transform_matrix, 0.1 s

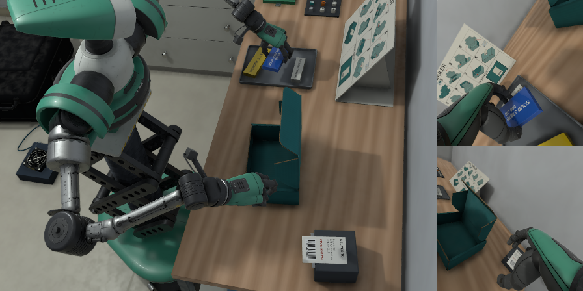R 535 -261 255, 9 24 -97, 81 54 21, 64, tips 15 7 125, 24 86 126, 7 87 126, -10 40 66, -21 39 59. L 436 418 85, 3 20 -98, -99 15 0, 55, tips 15 -12 125, 24 -81 126, 7 -82 125, -10 -40 61, -21 -40 55. Base. Camera 744 -859 1290, -26 56 -79, 95 29 -11
right matrix: -0.573 0.815 0.091 0.535 0.807 0.541 0.238 -0.261 0.144 0.209 -0.967 0.255; gripper: 0.064; thumb: 0.015 0.007 0.125; index: 0.024 0.086 0.126; middle: 0.007 0.087 0.126; ring: -0.010 0.040 0.066; little: -0.021 0.039 0.059
left matrix: -0.144 -0.989 0.028 0.436 -0.969 0.147 0.196 0.418 -0.198 0.001 -0.980 0.085; gripper: 0.055; thumb: 0.015 -0.012 0.125; index: 0.024 -0.081 0.126; middle: 0.007 -0.082 0.125; ring: -0.010 -0.040 0.061; little: -0.021 -0.040 0.055
base: 0.000 0.000 0.000

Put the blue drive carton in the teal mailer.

right matrix: -0.573 0.815 0.091 0.535 0.807 0.541 0.237 -0.261 0.144 0.209 -0.967 0.255; gripper: 0.065; thumb: 0.015 0.007 0.124; ring: -0.010 0.040 0.065
left matrix: -0.283 -0.957 0.056 0.437 -0.938 0.289 0.191 0.375 -0.199 0.002 -0.980 0.106; gripper: 0.040; thumb: 0.016 -0.023 0.124; index: 0.024 -0.075 0.125; middle: 0.006 -0.075 0.125; ring: -0.010 -0.040 0.059; little: -0.021 -0.040 0.054
